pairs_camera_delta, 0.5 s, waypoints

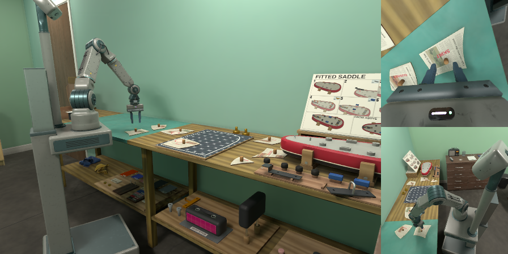R -386 -41 1796, 2 97 22, -93 10 -34, 42. Base. Camera 421, -3 -98 -22

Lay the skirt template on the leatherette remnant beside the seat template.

position x=-8 y=-2 z=+10 rotation rx=+0.0 ry=+0.0 rz=+0.0 | base forward=+0 left=+0 turn_left=+0.0
